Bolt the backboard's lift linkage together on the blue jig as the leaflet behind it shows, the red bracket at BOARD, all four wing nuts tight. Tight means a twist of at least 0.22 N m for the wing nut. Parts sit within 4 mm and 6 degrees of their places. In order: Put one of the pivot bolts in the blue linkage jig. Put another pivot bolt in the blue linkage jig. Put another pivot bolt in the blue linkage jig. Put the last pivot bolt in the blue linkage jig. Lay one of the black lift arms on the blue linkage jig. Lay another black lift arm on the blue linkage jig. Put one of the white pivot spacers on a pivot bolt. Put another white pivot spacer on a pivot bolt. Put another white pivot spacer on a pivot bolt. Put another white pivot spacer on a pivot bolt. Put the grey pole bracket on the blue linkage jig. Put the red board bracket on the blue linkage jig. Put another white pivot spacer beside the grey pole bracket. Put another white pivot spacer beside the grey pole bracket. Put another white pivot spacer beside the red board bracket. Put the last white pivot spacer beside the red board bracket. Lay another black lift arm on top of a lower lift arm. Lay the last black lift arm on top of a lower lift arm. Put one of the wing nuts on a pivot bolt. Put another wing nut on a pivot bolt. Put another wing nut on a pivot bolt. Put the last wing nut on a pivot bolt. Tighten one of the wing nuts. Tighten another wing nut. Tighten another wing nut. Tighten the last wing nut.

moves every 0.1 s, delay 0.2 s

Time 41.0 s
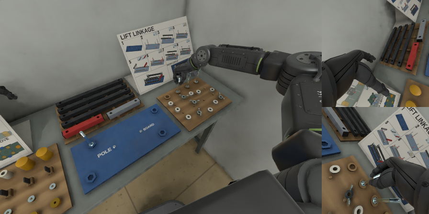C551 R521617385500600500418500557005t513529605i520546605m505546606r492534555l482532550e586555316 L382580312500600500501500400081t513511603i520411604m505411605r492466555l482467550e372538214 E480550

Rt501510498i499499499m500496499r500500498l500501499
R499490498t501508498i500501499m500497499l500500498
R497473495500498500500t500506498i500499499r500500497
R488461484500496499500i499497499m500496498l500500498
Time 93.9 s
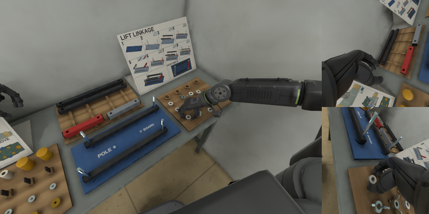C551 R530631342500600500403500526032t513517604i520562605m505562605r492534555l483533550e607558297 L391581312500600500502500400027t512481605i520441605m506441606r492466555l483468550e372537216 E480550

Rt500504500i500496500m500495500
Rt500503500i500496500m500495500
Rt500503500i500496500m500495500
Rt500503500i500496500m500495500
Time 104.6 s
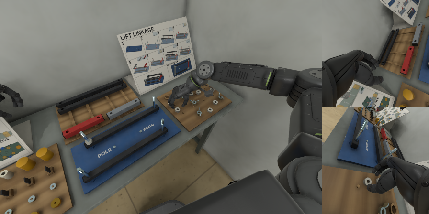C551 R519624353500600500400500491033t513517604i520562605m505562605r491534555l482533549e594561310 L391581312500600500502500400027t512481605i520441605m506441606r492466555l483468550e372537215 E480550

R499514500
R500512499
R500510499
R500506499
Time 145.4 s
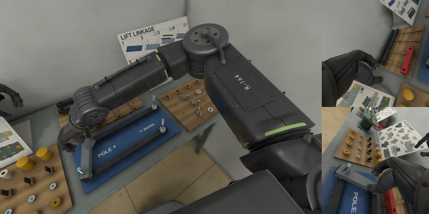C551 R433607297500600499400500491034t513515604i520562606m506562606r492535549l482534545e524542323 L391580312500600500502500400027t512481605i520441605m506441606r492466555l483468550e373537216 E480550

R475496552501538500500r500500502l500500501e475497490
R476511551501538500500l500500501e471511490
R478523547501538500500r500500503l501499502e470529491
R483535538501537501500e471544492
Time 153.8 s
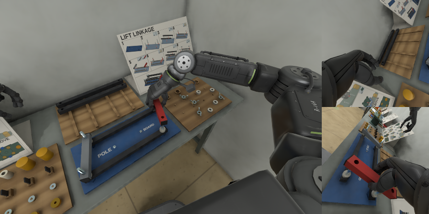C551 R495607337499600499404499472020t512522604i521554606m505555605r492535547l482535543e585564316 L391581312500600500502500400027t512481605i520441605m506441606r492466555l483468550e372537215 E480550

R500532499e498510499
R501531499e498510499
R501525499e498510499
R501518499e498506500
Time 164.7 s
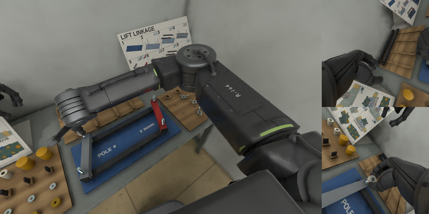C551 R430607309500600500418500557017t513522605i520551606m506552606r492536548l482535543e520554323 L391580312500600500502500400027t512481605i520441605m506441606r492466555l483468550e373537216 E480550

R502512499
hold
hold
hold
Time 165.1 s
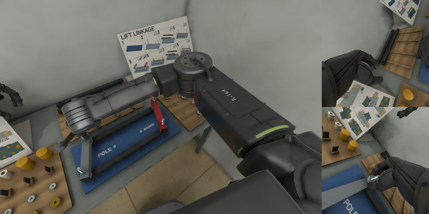C551 R430614309500600500418500557017t513522605i520551606m506552606r492536548l482535543e520559322 L391580312500600500502500400027t512481605i520441605m506441606r492466555l483468550e373536216 E480550

R501499500t501508498i499497499m499497499
R501498500t500503500i500499500m500499500
R501497500t500499500i500501500m500501500
R502494500t500498500i500501500
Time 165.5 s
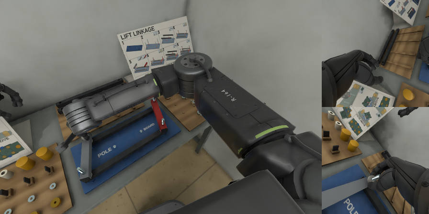C551 R430614309500600500418500557017t513522605i520551606m505552606r492536548l482535543e520559322 L391580312500600500502500400027t512481605i520441605m506441606r492466555l483468550e373536216 E480550

R507480503t500498500i500502500m500502500e506485503
R515465509t500498500i500503500m500503500
R534461520t500495500i500507500m500507500r500500501l500500501
R552468532i500511499m500508500r500498503l500498502
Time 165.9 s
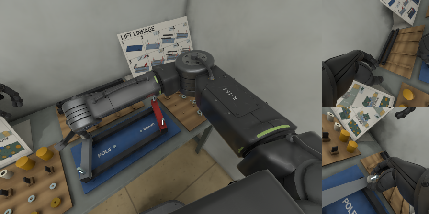C551 R431611310500600500418500557022t513520605i521554606m506554606r492536548l482535543e521558323 L391580312500600500502500400027t512481605i520441605m506441606r492466555l483468550e373537216 E480550

R566478540t499498500i499508499r500498503l501498503e573488512
R571485543i499503499m500503499r500498503l500499502e577489506
R573490544r500499503l500500502
R573494544t500501499r500500502
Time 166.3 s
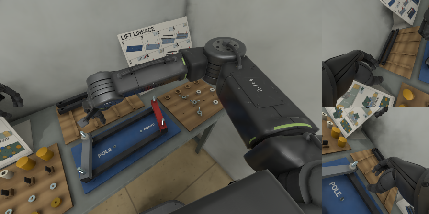C551 R445602319499600500418499557034t513516605i520563606m506561606r492534550l482533545e537551327 L391581312500600500502500400027t512481605i520441605m506441606r492466555l483468550e373537216 E480550

R573496545r500500502
R574499545r500500502l501500501e571499481
R574501545l501500501
R573502545l500500501
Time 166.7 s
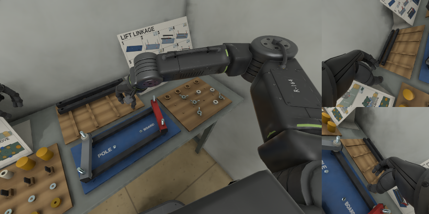C551 R472599336499600500418499557033t513517604i520562605m506562605r492533553l482533547e564550325 L391581312500600500502500400027t512481605i520441605m506441606r492466555l483468550e373537215 E480550

R573504545r500501501l500500501
R573505545l500500501
R572508544l500500501
R572510544l500500501e530505478
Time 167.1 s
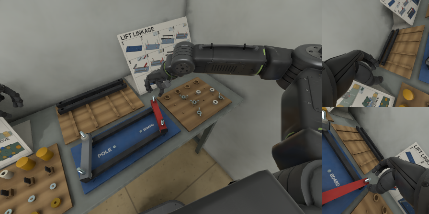C551 R496600351499600500418499557033t513517604i520562605m506562605r492534555l482533549e585551317 L391581312500600500502500400027t512481605i520441605m506441606r492466555l483468550e372537215 E480550

R571513543e523505482
R571516543e517504486
R570521542
R568526541
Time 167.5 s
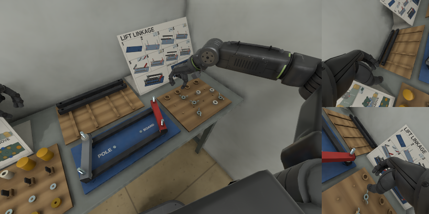C551 R520604366499600500418500557033t513517604i520562605m506562605r492534555l482533550e597553308 L391581312500600500502500400027t512481605i520441605m506441606r492466555l483468550e372537215 E480550

R561534537
R551540531
R534539520
R518534510
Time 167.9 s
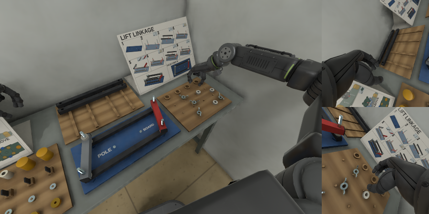C551 R542613380499600499418500557033t513517604i520562605m506562605r492534555l482533550e600556305 L391581312500600500502500400027t512481605i520441605m506441606r492466555l483468550e372537215 E480550

R507521503
R502510500
hold
hold
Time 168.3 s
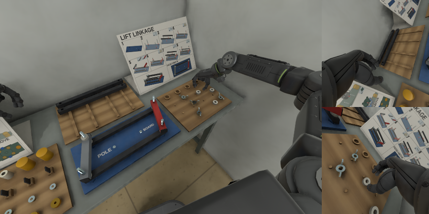C551 R549624384499600500418500557033t513517604i520562605m506562605r492534555l482533550e598561307 L391581312500600500502500400027t512481605i520441605m506441606r492466555l483468550e372537215 E480550

hold
hold
hold
R498499499
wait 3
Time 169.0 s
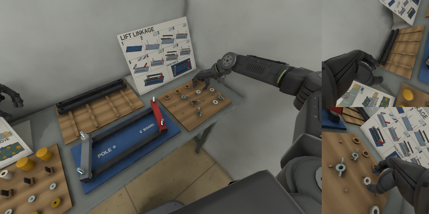C551 R549624384500600500418500557033t513517604i520562605m506562605r492534555l482533550e598561307 L391581312500600500502500400027t512481605i520441605m506441606r492466555l483468550e372537215 E480550

R499505498
R498510498
R498514498
R499514498
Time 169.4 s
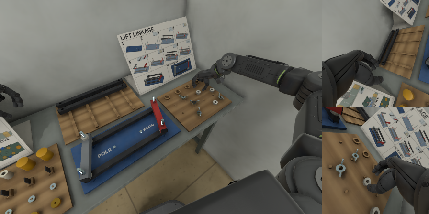C551 R549625384500600500418500557033t513517604i520562605m506562605r492534555l482533550e597562307 L391581312500600500502500400027t512481605i520441605m506441606r492466555l483468550e372537215 E480550

R500513498
R500510499
R500506499
hold
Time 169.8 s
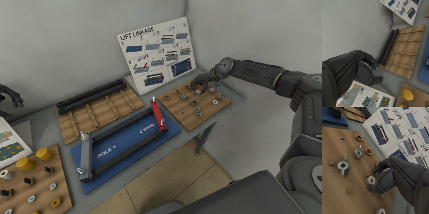C551 R548630384500600500418500557033t513517604i520562605m506562605r492534555l482533550e597564307 L391581312500600500502500400027t512481605i520441605m506441606r492466555l483468550e372537215 E480550

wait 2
Rt500502500i500498500m500498500
R500500499t500504500i500496500m500496500
Rm500496500
Rt500504500i500496500m500496500
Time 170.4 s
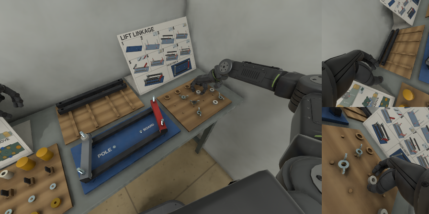C551 R548631384500600500418500557031t513518604i520561605m506561605r492534555l482533550e596564308 L391581312500600500502500400027t512481605i520441605m506441606r492466555l483468550e372537215 E480550

Ri500496500m500496500
Rt500503500i500496500m500496500
Rt500504500i500496500m500496500
Ri500496500m500495500
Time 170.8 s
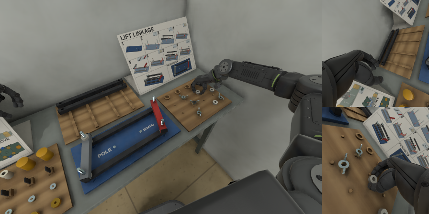C551 R548632384500600500418500557023t513521604i520556605m506556605r492534555l482533550e596564308 L391581312500600500502500400027t512481605i520441605m506441606r492466555l483468550e372537216 E480550

Rt500499500i500496500m499500500
Ri500496500
Rt500504499i500499500m500498499
Rt501510498i500498499m500495499r500500498l501500499
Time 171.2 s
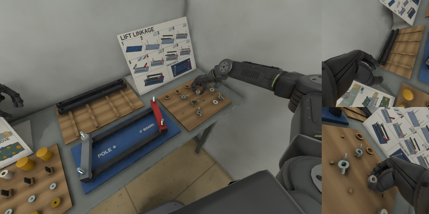C551 R548631384500600500418500557020t513521605i520553605m505554605r492534555l482533550e596564308 L391581312500600500502500400027t512481605i520441605m506441606r492466555l483468550e372537216 E480550

R500490498t501514497i499497498m500494498l501500498
R498471496t501510498i499497499m500496499r500500497e506486497
R488456487i499496499m500495498l500500498
R472451473r500500498l500500498
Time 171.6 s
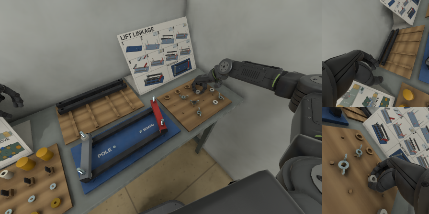C551 R548631384500600500418500557018t513523604i520553605m505553605r492534554l482533549e596564308 L391581312500600500502500400027t512481605i520441605m506441606r492466555l483468550e372537215 E480550

R458457459t501510498i499495499m500494498r500500498
R449466450r500500498l501501498
R444473445r500500498
R442478444r500500498l500500498
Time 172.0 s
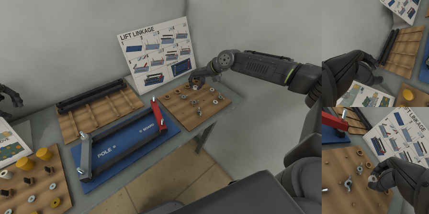C551 R538615375500600501418500557018t513523604i520553605m506553605r492534551l482533546e601557304 L391581312500600500502500400027t512481605i520441605m506441606r492466555l483468550e372537215 E480550

R441481443e493492508
R441483442i500495498r500501498l500500498e487492513
R441485441
R442487441
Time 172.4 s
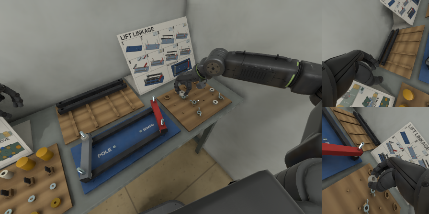C551 R519608356500600501418500557018t513523605i519553605m506553605r492534549l482533544e602555304 L391581312500600500502500400027t512481605i520441605m506441606r492466555l483468550e372537216 E480550

R442488442
R442489442i499496499r499501499l500501500
R441490442e448495533
R441491442
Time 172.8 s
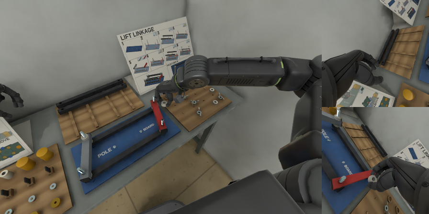C551 R499604337500600501418500557017t513523605i520552605m506553605r492535548l482534543e594553310 L391581312500600500502500400027t512481605i520441605m506441606r492466555l483468550e372537216 E480550

R442492442
R442493442e421490526
R441493441e415474520
R441494441e406455508
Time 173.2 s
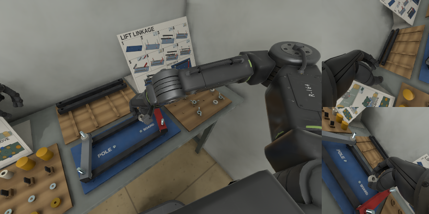C551 R482601320500600500418500557018t513523605i520553605m506553605r491536547l482535543e575552322 L391581312500600500502500400027t512481605i520441605m506441606r492466555l483468550e372537216 E480550

R442496442e403451495
R443498442
R445500444
R448502446
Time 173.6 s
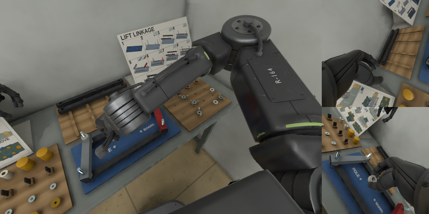C551 R461599300500600500418500557018t513523605i520553605m506553605r491536547l482535543e544540326 L391581312500600500502500400027t512481605i520441605m506441606r492466555l483468550e373537215 E480550

R457505455
R470510468
R483511482
R493507492
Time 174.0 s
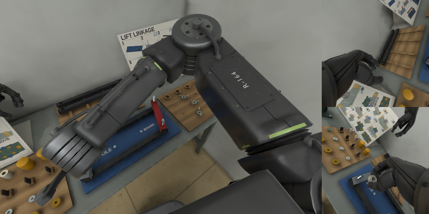C551 R442601281501600501418500557018t513523605i520553605m506553605r491536547l482535543e517538320 L391581312500600500502500400027t512481605i520441605m506441606r492466555l483468550e373537216 E480550

R499503497
hold
hold
hold
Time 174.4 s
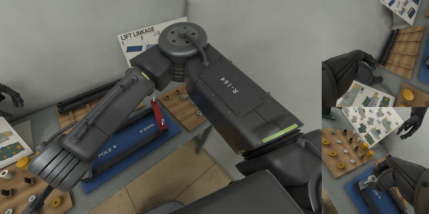C551 R439603278500600500418500557018t513523605i520553605m506553605r491536547l482535543e510541317 L391581312500600500502500400027t512481605i520441605m506441606r492466555l483468550e373537216 E480550

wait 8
R502500500
R503500500
hold
hold
hold
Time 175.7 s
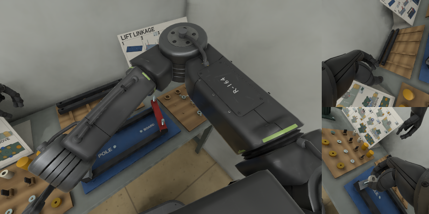C551 R439603278500600500418500557018t513523605i520553605m506553605r491536547l482535543e511541317 L391581312500600500502500400027t512481605i520441605m506441606r492466555l483468550e373537216 E480550

R502501500
R502504500499500500500e501509502
R502506500e502513503
R502507500e502515503
R502506500e501513502
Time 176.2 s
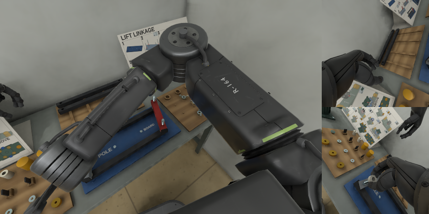C551 R439604279500600500418500557018t513523605i520553605m506553605r491536547l482535543e511542318 L391581312500600500502500400027t512481605i520441605m506441606r492466555l483468550e373537216 E480550

R501505499m499494497
R501503499
hold
hold
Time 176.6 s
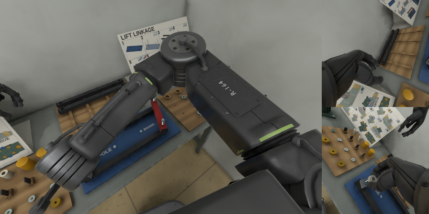C551 R439606279500600499418501557018t513523605i520553605m506553605r491536547l482535543e512546318 L391581312500600500502500400027t512481605i520441605m506441606r492466555l483468550e373537216 E480550

hold
R502511499e501515502
R502521499e500528502
R501525499e500533501
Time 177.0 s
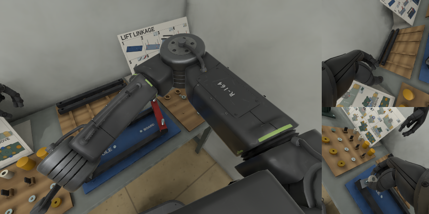C551 R439607279500600499418500557017t513523605i520553605m505553605r491536547l482535543e511546318 L391581312500600500502500400027t512481605i520441605m506441606r492466555l483468550e373537216 E480550

R501520500e501529500 Le500499501
R501512499
hold
R502502499
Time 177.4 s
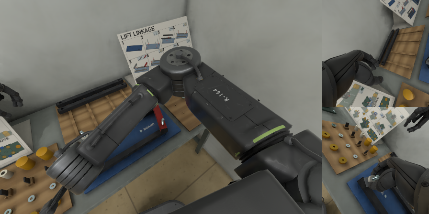C551 R439613279500600499418501557017t513523605i520553605m505553605r491536547l482535543e512555319 L391580312500600500502500400027t512481605i520441605m506441606r492466555l483468550e373536216 E480550

hold
hold
Rt500508498i500497499m500496499
R501498499t500503500i500499500m500499500
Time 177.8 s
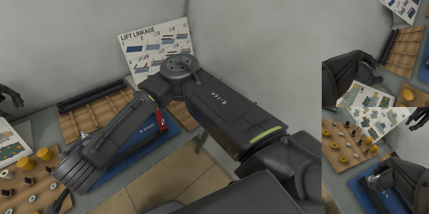C551 R439615279500600499418501557017t513523605i520553605m505553605r491536547l482535543e512558319 L391581312500600500502500400027t512481605i520441605m506441606r492466555l483468550e373537216 E480550

R501497499t500499500i500501500m500501500
R501494500t500499500i500501500
R505478503t500498500i500502500m500502500e503471502 Le500501501
R511462509t500498500i500503500m500502500e510450503
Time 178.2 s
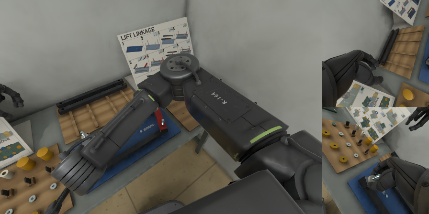C551 R439615279500600499418500557019t513522605i520553605m505554605r491536547l482535543e512558319 L391581312500600500502500400027t512481605i520441605m506441606r492466555l483468550e373537216 E480550

R526457524t500495500i500506500m500506500r500500501l500500501
R543463538i500506500m500506500r500499504l500498502
R556474549m500505500r500499503l500498504
R563483554t500499500r500499505l500499503
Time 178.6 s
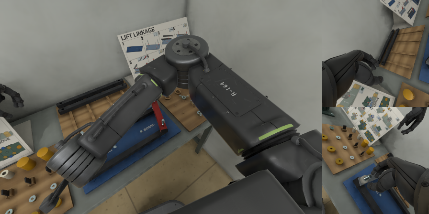C551 R443606282500600500418500557025t513519605i520557605m505556605r491536548l482535543e516546321 L391581312500600500502500400027t512481605i520441605m506441606r492466555l483468550e373537216 E480550

R566491554i500501500r500499504e596495507
R567495553r500499504l501500501e598498497
R568498552r500500502l501500501e598502487
R569500551l500500501e595505477
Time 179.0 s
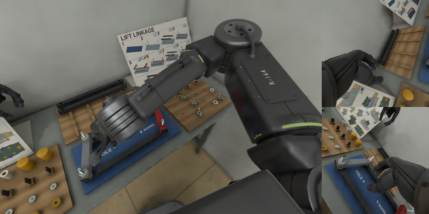C551 R462599299499600499418500557033t513516605i520561605m505561605r491534553l482533547e545542326 L391581312500600500502500400027t512481605i520441605m506441606r492466555l483468550e372537215 E480550

R570502550r500500501l500500501e590507468
R571504549l500500501
R571506548l500500501
R571507547l500500501
